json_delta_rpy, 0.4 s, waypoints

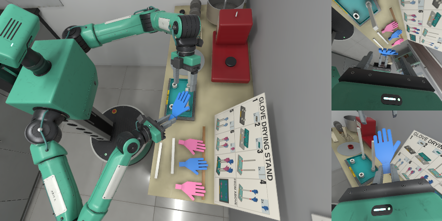R 579 -151 1063, 70 61 -38, 72 -61 34, 21. L 635 -37 1153, -6 -54 -84, 72 -60 34, 81. Base. Camera 662 -399 1739, -15 39 -91, 99 7 -13

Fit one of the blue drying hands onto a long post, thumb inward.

{"right": {"position": {"x": 0.1, "y": -0.3, "z": 0.0}, "grip": 0.00}, "left": {"position": {"x": -3.8, "y": -30.8, "z": -45.5}, "rotation": {"roll": 0.1, "pitch": 0.2, "yaw": -0.5}}}
